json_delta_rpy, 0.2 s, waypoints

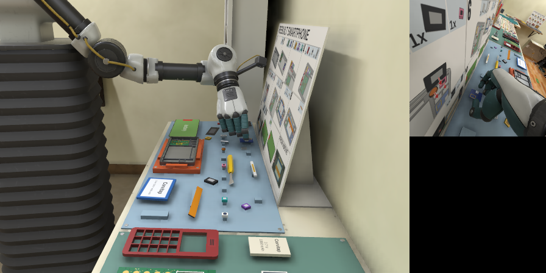R 575 -311 838, 27 -5 -96, -18 -98 0, 16, tips 17 25 107, 17 69 108, 6 43 75, -10 40 66, -22 39 60. Base. Camera 361 -1104 1132, 12 93 -34, 99 -13 0

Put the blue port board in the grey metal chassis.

{"arm": {"position": {"x": 0.0, "y": -0.3, "z": -9.3}, "thumb": {"thumb_x": 0.0, "thumb_y": -0.1, "thumb_z": 0.0}, "index": {"index_x": 0.1, "index_y": -0.3, "index_z": 0.6}, "middle": {"middle_x": 0.0, "middle_y": 0.0, "middle_z": 0.1}, "ring": {"ring_x": 0.0, "ring_y": 0.0, "ring_z": 0.1}, "little": {"little_x": 0.2, "little_y": 0.0, "little_z": 0.1}}}
